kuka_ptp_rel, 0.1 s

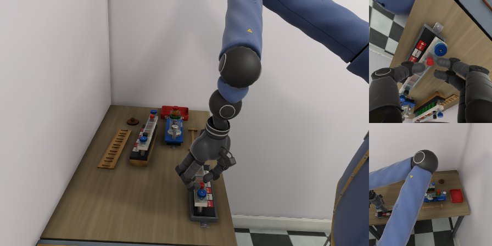R joints 117 5 -110 129 -68 4 152, 519 88 88, 17 -5 -98, 51 86 4, 19, tips 0 -22 159, 15 21 160, -15 18 159. Torso joints 591. Base. Camera 265 726 611, 40 -80 -45, -87 -48 8

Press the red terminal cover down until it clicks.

GRIP(19.6)
